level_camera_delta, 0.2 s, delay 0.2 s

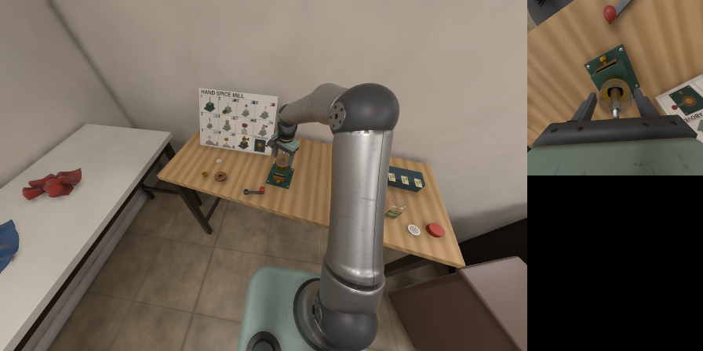R 88 578 559, -1 100 0, -77 -1 64, 68. Base. Head 9 51. Camera 696, 0 78 63, 100 0 0

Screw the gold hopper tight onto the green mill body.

R500500500499408501460
